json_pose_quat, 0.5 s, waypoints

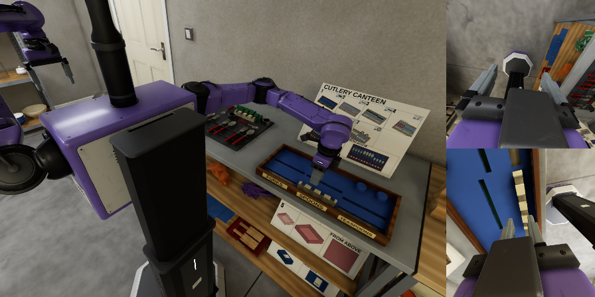R -356 -435 944, 0 -1 -100, -1 100 -1, 30. L 522 39 1182, 0 0 -100, 0 -100 0, 94. Base. Camera -465 210 1486, 52 -60 -60, -74 -67 3
{"right": {"position": [-0.356, -0.435, 0.944], "rotation": [0.001, -0.006, 1.000, -0.003], "gripper": 0.030}, "left": {"position": [0.522, 0.039, 1.182], "rotation": [0.000, 1.000, 0.000, 0.001], "gripper": 0.094}, "base": [0.000, 0.000, 0.000]}

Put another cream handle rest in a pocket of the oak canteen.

{"right": {"position": [-0.162, -0.526, 0.959], "rotation": [0.002, -0.006, 1.000, -0.002]}, "left": {"position": [0.523, 0.039, 1.182], "rotation": [0.000, 1.000, 0.000, 0.000]}}
